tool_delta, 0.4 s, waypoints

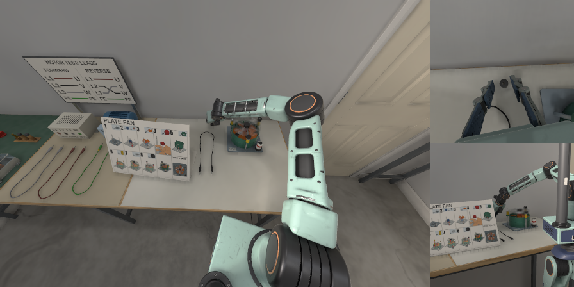R -17 649 702, -13 78 61, 98 0 21, 44. Base. Camera 710, 0 79 62, 100 0 0

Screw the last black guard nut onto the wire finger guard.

R488502532500500500500 B500500500
